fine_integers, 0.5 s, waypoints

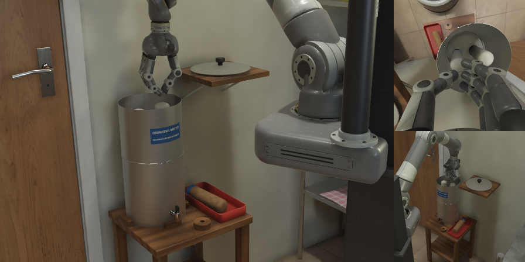R 663 -195 934, 3 4 -100, 60 80 5, 4, tips 0 -14 175, 30 12 177, 0 13 177, -30 12 177. Base. Camera -350 1169 1356, 51 -80 -32, -84 -53 -3
66322,-19543,93396,9907,29632,664,434,0,-1417,17458,3034,1201,17732,0,1347,17748,-3034,1168,17715,0,0,0

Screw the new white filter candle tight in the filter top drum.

66292,-19590,91830,305,31381,712,554,0,-1590,17562,3034,1323,17776,0,1308,17794,-3034,1333,17756,4,0,-5
